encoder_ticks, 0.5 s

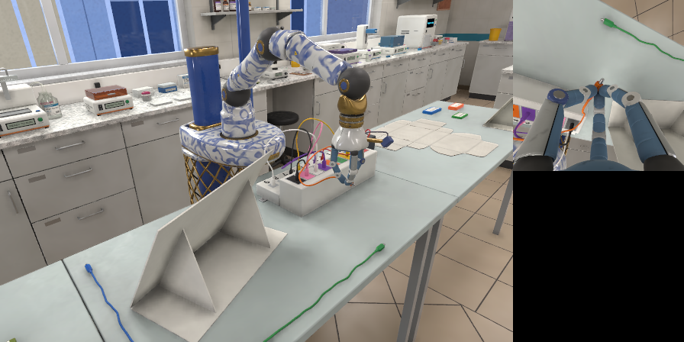R joints 13 50 8 61 -6 70 93, 651 -93 185, 1 0 -100, -14 -99 -1, 3, tips 0 -11 144, 7 6 148, -7 6 148. Torso joints 582. Base. Camera 1106 -790 593, -70 58 -42, 66 75 -4
2197,2615,2141,2736,1976,2839,3100,3,0,-11,144,7,6,148,-7,6,148,582,0,0,2048

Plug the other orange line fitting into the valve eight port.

2219,2662,2068,2801,2030,2726,3405,0,0,2,137,2,-8,142,-2,-8,142,582,0,0,2048
